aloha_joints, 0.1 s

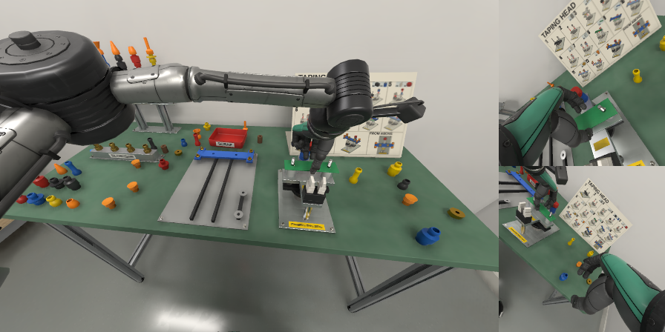R joints 93 125 -53 136 112 -71 6, 318 -378 215, -1 0 -100, 98 18 -1, 42, tips 15 18 124, 23 75 125, 7 75 125, -10 40 66, -21 39 59. L joints 118 9 -96 95 70 -84 90, 505 -100 136, 0 -1 -100, -100 -3 0, 39, tips 15 -20 125, 23 -74 126, 7 -74 126, -10 -41 62, -21 -39 58. Torso joints 203. Base. Head 7 31. Camera 166 11 405, 75 10 -65, 12 -99 -2
[2.052, 0.154, -1.677, 1.657, 1.217, -1.458, 1.569, 0.41, 0.015, -0.020, 0.125, 0.023, -0.074, 0.126, 0.007, -0.074, 0.126, -0.010, -0.041, 0.062, -0.021, -0.039, 0.058, 1.615, 2.178, -0.926, 2.374, 1.955, -1.247, 0.113, 0.44, 0.015, 0.018, 0.124, 0.023, 0.075, 0.125, 0.007, 0.075, 0.125, -0.010, 0.040, 0.066, -0.021, 0.039, 0.059, 0.203, 0.000, 0.000, 0.000, 0.121, 0.540]

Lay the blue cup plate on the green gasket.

[2.052, 0.154, -1.677, 1.657, 1.217, -1.458, 1.569, 0.43, 0.015, -0.019, 0.125, 0.023, -0.075, 0.126, 0.007, -0.075, 0.126, -0.010, -0.041, 0.066, -0.021, -0.039, 0.059, 1.615, 2.178, -0.925, 2.374, 1.955, -1.247, 0.113, 0.44, 0.015, 0.019, 0.124, 0.023, 0.075, 0.125, 0.007, 0.075, 0.125, -0.010, 0.040, 0.066, -0.021, 0.039, 0.060, 0.203, 0.000, 0.000, 0.000, 0.121, 0.540]
